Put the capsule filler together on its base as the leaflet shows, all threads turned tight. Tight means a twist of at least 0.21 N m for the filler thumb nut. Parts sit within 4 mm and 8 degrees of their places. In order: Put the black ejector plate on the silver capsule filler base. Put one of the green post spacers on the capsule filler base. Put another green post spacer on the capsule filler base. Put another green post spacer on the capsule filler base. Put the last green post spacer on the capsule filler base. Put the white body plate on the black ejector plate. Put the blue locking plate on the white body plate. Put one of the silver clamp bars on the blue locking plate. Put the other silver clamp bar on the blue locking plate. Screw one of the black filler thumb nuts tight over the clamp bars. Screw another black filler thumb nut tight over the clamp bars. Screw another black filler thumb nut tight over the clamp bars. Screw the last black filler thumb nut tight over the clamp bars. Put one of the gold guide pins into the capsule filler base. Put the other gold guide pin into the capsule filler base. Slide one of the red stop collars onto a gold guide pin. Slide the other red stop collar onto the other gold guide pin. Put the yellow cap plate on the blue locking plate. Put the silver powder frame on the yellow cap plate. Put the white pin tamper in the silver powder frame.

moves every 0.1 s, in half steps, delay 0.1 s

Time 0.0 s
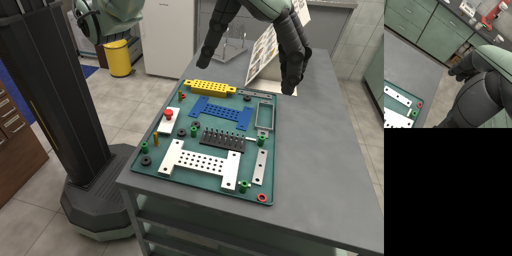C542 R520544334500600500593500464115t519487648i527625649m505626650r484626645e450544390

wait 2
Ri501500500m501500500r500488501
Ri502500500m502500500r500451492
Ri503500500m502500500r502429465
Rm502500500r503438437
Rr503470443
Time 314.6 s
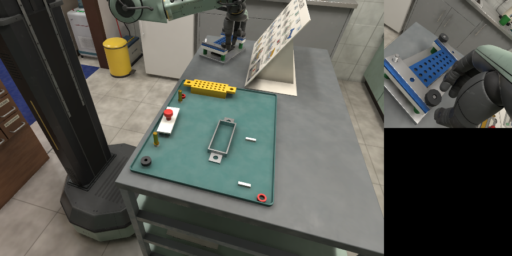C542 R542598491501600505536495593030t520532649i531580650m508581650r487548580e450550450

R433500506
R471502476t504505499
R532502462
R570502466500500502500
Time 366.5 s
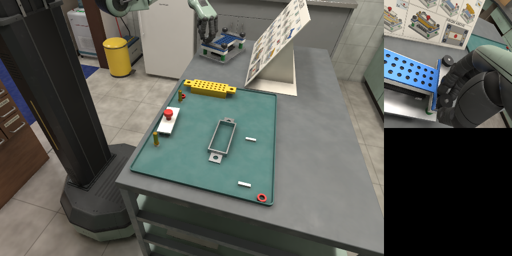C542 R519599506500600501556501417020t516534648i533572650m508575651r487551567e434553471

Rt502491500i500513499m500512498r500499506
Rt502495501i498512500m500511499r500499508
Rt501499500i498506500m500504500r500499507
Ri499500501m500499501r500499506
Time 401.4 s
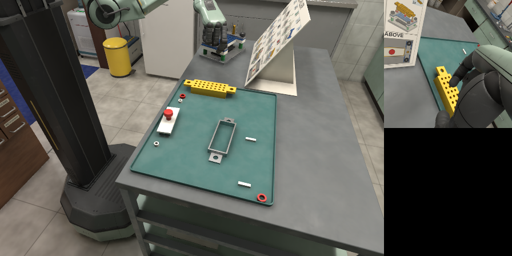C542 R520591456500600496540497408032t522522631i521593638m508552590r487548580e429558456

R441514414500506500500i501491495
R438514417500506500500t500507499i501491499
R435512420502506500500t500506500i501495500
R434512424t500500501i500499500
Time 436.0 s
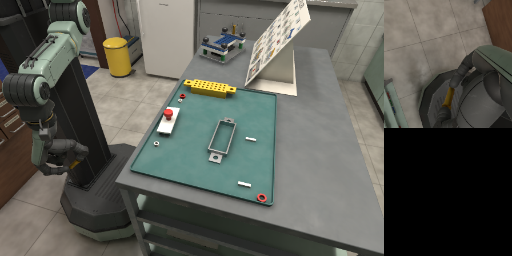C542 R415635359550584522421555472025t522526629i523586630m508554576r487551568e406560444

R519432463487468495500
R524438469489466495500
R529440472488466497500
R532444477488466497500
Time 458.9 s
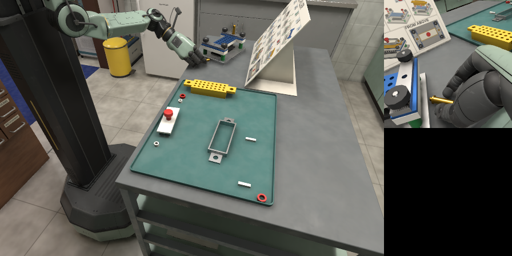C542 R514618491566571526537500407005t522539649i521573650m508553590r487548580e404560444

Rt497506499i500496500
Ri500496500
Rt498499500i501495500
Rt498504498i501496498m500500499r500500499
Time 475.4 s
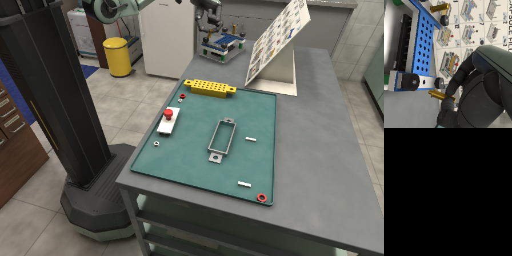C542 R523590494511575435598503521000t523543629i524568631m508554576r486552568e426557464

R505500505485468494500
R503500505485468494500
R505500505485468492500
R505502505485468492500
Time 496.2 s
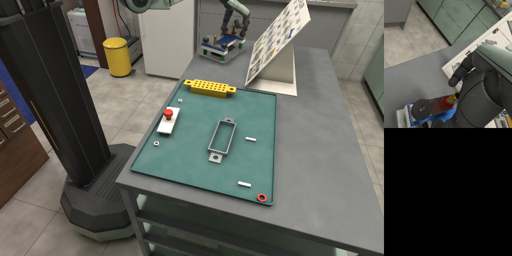C542 R554602530498600503599502516046t519512647i519600647m508553590r487549579e452551474

Rt500495500
Rt502499500
Rt501500500
hold
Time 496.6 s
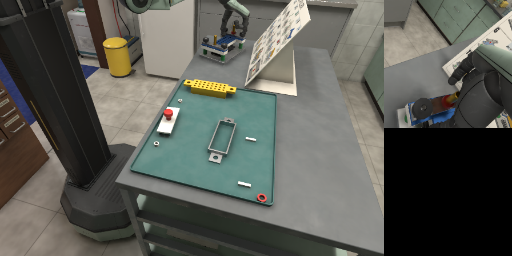C542 R554603530498600502599502516054t521506648i519605650m508553590r487549580e452551474

Rt498501500
Rt499502500
hold
R500498500
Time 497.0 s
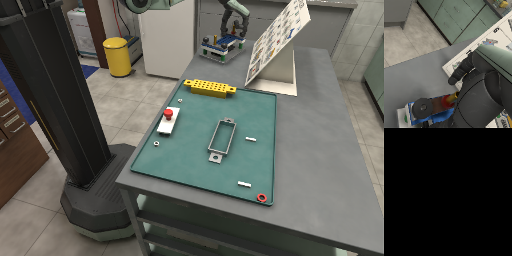C542 R553603530498600502599502516053t520506648i519605650m508553590r487549580e452551474

hold
R500498500
R500496500
R500484500
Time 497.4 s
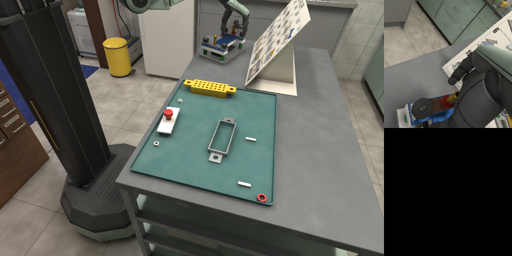C542 R553602530498600502599502516052t520507648i519605650m508553590r487549580e452551474

R500470498
R499456494500502500500
R499450487500504500500
R498458467500508500500
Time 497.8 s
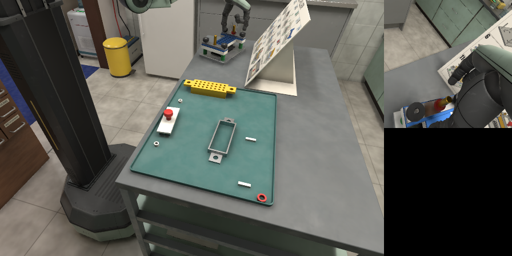C542 R554595529498600503599501515052t520507648i519605650m508553590r487549580e453551474

R497474444500514502500
R495486420500520502500
R495490402500524502500
R493494393498526501500
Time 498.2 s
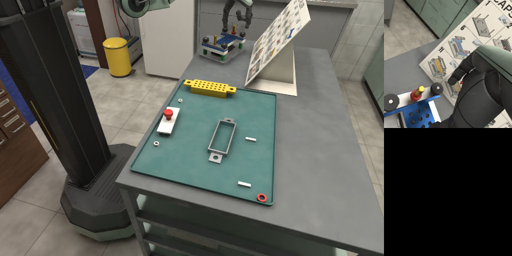C542 R552589515498600503600502503052t520507648i519605650m508553590r487549580e450553470

R493492391498528501500
R493494391499528504500
R494496389499528504500
R496496390498528501500
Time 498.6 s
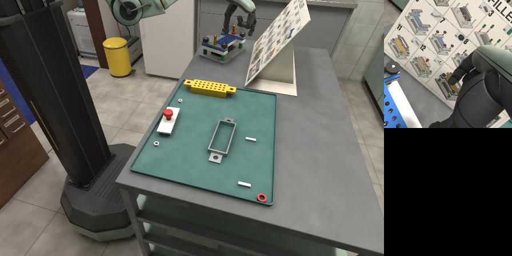C542 R551588491497600504598503482052t520507648i519605650m508553590r487549580e446557462

R494496389498528501500
R494496389498530501500
R494498389498530501500
R496498390500528502500
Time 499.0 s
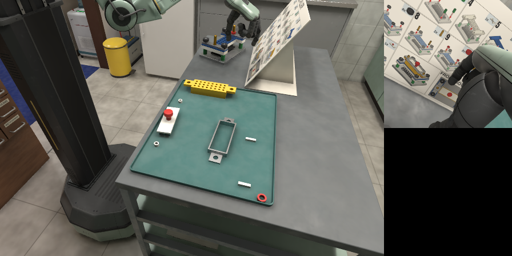C542 R550587467498600504592504461052t520507648i519605650m508553590r487549580e443559455

R494500389500528502500
R494502389497528503500
R493502391497528503500
R493502391498528501500
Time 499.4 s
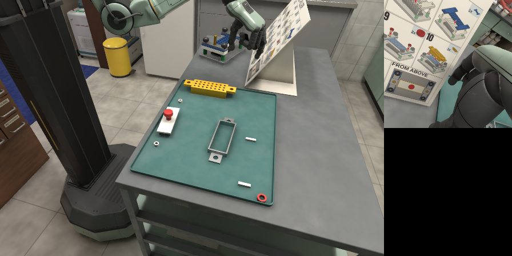C542 R548587443497600505582505443052t520507648i519605650m508553590r487549580e443560449

R493502391500528500500
R493504391500528502500
R493506391498528501500
R493506391498528501500
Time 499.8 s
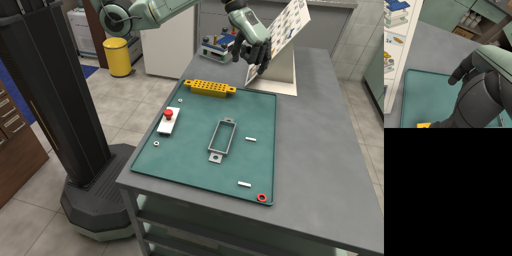C542 R546588419497600506567507427052t520507648i519605650m508553590r487549580e444559443

R493506391500528502500
R495506392500528500500
R495508392498528500500
R493510391498528501500
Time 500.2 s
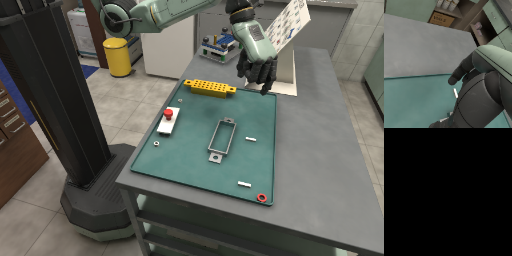C542 R545589395497600507550508414052t520507648i519605650m508553590r487549580e448557436

R493510391500528502500
R493510391500528500500
R493510391498528500500
R495512394498528500500
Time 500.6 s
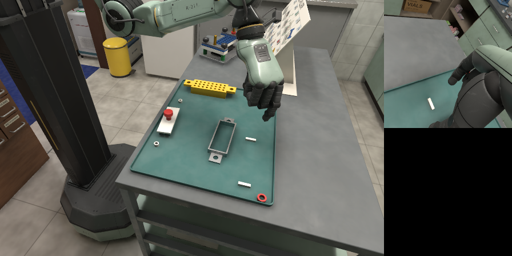C542 R544592371498600508530509405052t520507648i519605650m508553590r487549580e453553427

R495512394500528500500
R495512394500526500500
R494512398498526501500
R495512410498522500500
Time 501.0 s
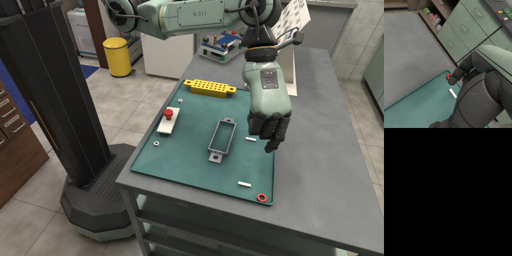C542 R542595347499600510510510401052t520507648i519605650m508553590r487549580e460545415

R497514427498518500500
R498518450498514500500
R499518471498508500500
R500512490
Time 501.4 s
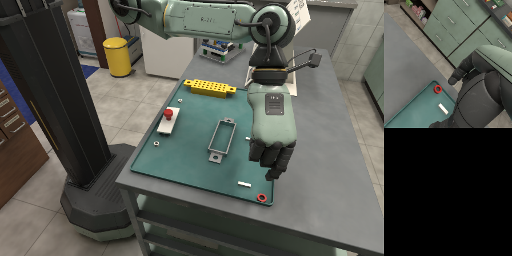C542 R541598333500600510497510401052t520507648i519605650m508553590r487549580e466537406

hold
R501500502
hold
R502504500
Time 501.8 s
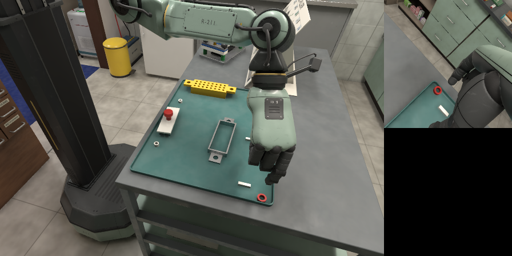C542 R541599332500600509497509400052t520507648i519605650m508553590r487549580e466536405

R502518500
R500534500
R498548501
R500552500498502500500
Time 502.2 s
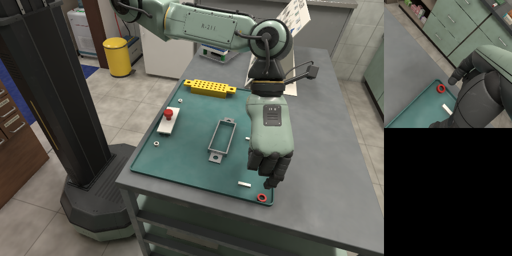C542 R541605332500600509497509400052t520507648i519605650m508553590r487549580e467536405

R500542500
R500530502
R498522501
R500516502
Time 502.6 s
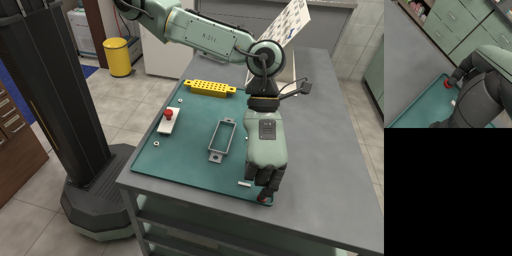C542 R541613332500600509496509400052t520507648i519605650m508553590r487549580e468534404

R501508506
R502504517
R504504528
R506504534
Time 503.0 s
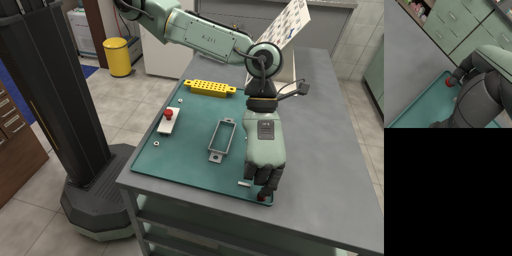C542 R542614335500600508496508400053t520507648i519605650m508553590r487549580e468535405

R506504536
R506502536
R503502532
R503502523i501498501
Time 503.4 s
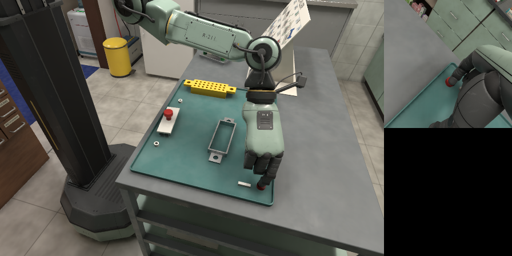C542 R543614342500600508496508400053t520507648i519605650m508553590r487549580e467538410

R501496513
R499484504i500498501
R500466500
R500454498i500500499
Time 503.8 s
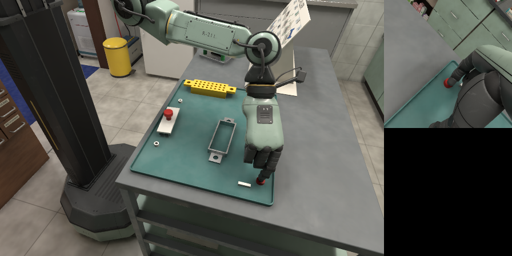C542 R543612344500600508496508400052t520507648i520604651m508553590r487549580e466540412

R500454500i500501499
R500462500
R500480500
R500494500
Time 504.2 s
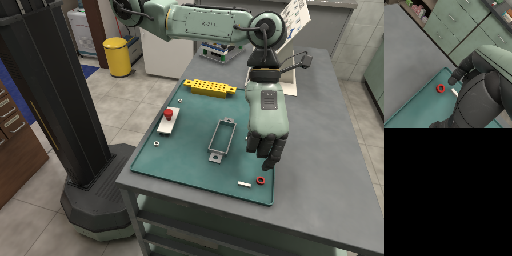C542 R543603344500600508496508400052t520508648i520604650m508553590r487549580e465541412

hold
hold
R500484492498498500500t500504500i500496498
R499470477496494499500t500507495i500492492
R498470458492490500500t501511486i501490486
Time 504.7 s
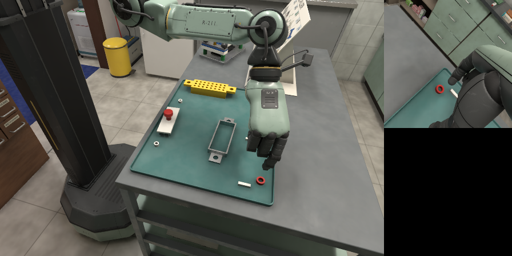C542 R543602344500600508497508400051t520508648i520603649m508553590r487549580e465541412

R499480446490486500500t502512481i502490483
R499498452492488500500t502508485i502491488
R500512467494492501500t501507492i502491494
R499512485t500507498i501490499
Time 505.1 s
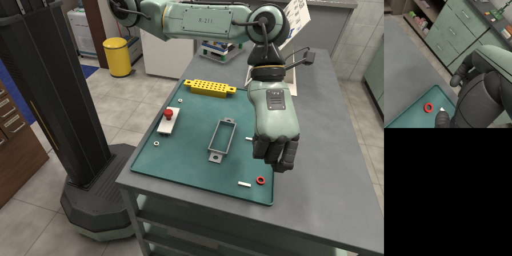C542 R543598333500600502506502400030t522522631i522589631m508553590r487549580e464539409

Rt500507499i500495500
R500500500t500507500i500496500
Rt501501499i501495498m500500499r500500499
R500500500t500497500i500499500m500499500r500499500
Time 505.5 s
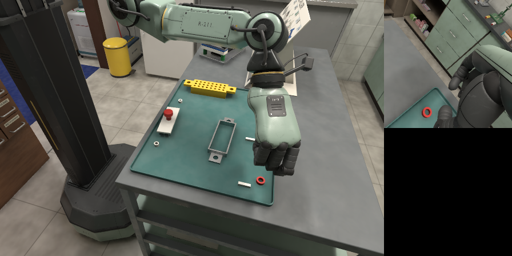C542 R543599331500600501507501400018t522530629i523581630m508553590r487549580e464539408

Rt500499500i500500501r500499500
R500502502t500503500i500501501r500500501
R500516502t500504500
R500536500498500500500t501505499i501494498m500500499r500501499
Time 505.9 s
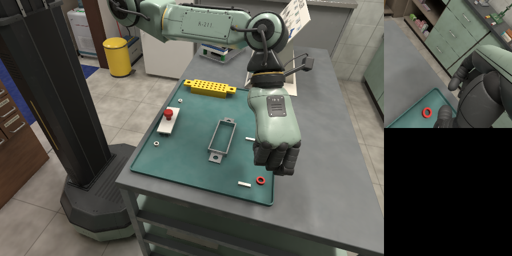C542 R543599331500600500507500400016t522530629i523580631m508552590r487548580e464539408

R500558500t501509497i502489496m500500496r500500496
R500570502t500500501i500501500m500501500r500500499
R500566500t499498501r500500501
R500554500
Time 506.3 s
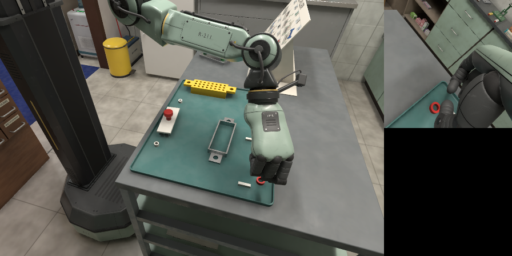C542 R543611332499600500507500400005t523538627i525572628m508552587r487548577e465538407

R500540500m500500501
R500528502
R502512500
hold
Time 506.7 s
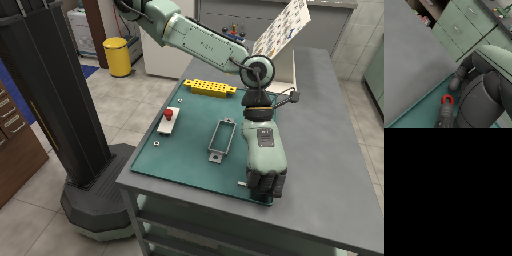C542 R543620332500600500507500400013t522534628i524579630m508553590r487549579e468535406

hold
hold
Rt501503500i500497500
Rt500505500i500496500
Ri500496500
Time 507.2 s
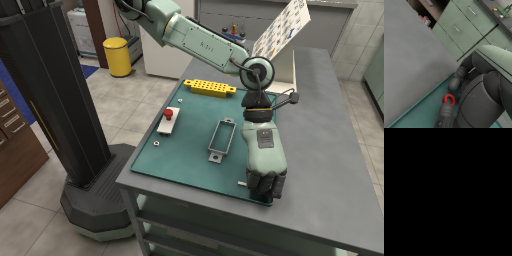C542 R543621332500600500507500400012t522535629i524578630m508553590r487549579e468534406

Rt500503500i500496500
Ri500496500
Rt500501500i500496500
Rt500502500i500498500
